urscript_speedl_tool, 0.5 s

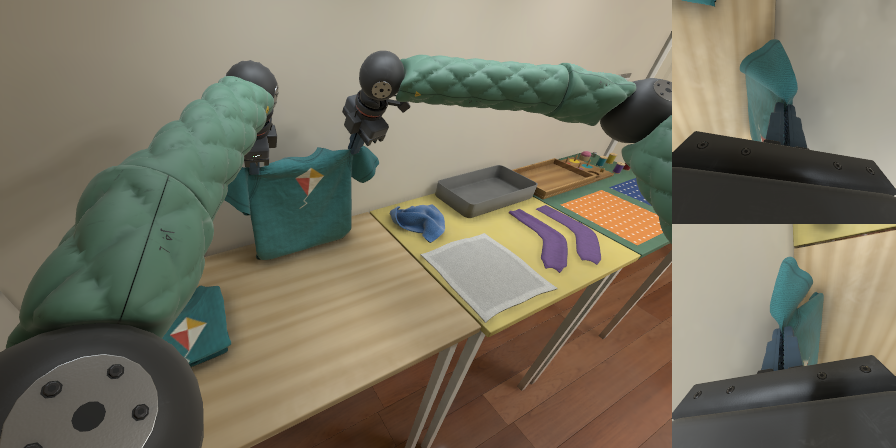R 48 321 754, -20 89 42, 51 46 -73, 3. L -181 322 643, -20 89 41, -25 -45 86, 3. Base. Camera 1464, 0 60 80, 100 -1 0

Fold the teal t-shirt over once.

speedl(in_tool([-0.018, 0.122, 0.024, 0.09, 0.02, -0.17]), a=5) # right
rq_move(252) # right
speedl(in_tool([-0.018, -0.122, 0.024, -0.09, 0.03, 0.19]), a=5) # left
rq_move(252) # left
set_base([0.000, 0.000, 0.000])
